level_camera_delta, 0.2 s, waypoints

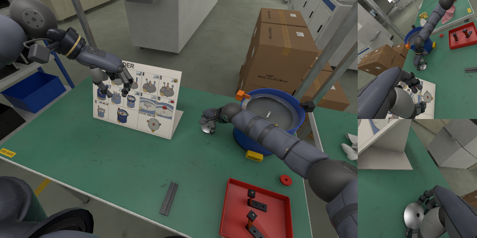R 138 605 497, 0 100 1, -34 -1 94, 37, tips 15 11 124, 16 82 125, 7 44 68, -10 40 61, -21 40 55. L -182 305 381, 0 100 0, -97 0 -26, 25, tips 15 -27 124, 23 -67 125, 6 -67 125, -10 -41 66, -22 -39 60. Base. Head 20 48. Camera 1440, 0 74 67, 100 0 0

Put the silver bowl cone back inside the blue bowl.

R503497501499500500485t501518498i501481498m500500498r500500498l500500499 L502501503500500500501t500501500i500500500l500500499
